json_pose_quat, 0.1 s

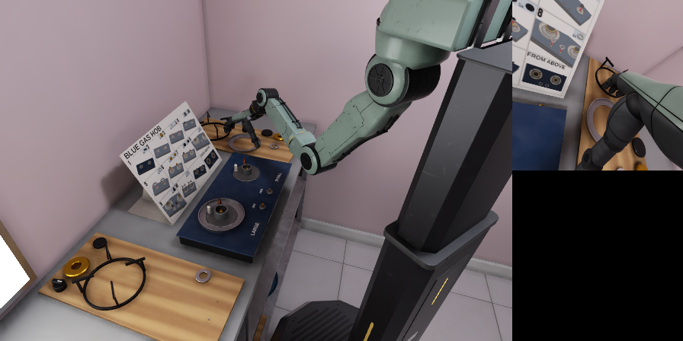R 744 2 94, 0 1 -100, 97 25 0, 115, tips 19 -36 134, 27 147 134, 5 147 135, -16 148 131. Base. Camera -322 630 865, 66 -44 -61, -54 -84 1
{"arm": {"position": [0.744, 0.002, 0.094], "rotation": [0.003, -0.613, -0.790, -0.001], "gripper": 0.115, "thumb": [0.019, -0.036, 0.134], "index": [0.027, 0.147, 0.134], "middle": [0.005, 0.147, 0.135], "ring": [-0.016, 0.148, 0.131]}, "base": [0.000, 0.000, 0.000]}

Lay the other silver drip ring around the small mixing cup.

{"arm": {"position": [0.784, -0.030, 0.091], "rotation": [-0.005, -0.634, -0.773, -0.007], "ring": [-0.016, 0.148, 0.130]}}
